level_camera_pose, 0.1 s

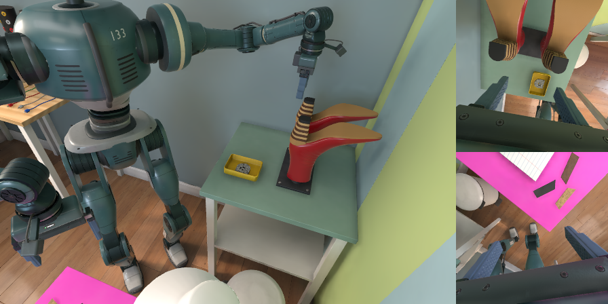R -335 531 299, 0 100 0, -84 0 -54, 110. L 257 370 778, 0 100 1, -36 1 -93, 80. Base. Camera 731, 2 64 77, 100 -3 0
R416633325500600500416500446110 L564592445500600501464501407080 B500500500

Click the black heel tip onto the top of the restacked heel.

done
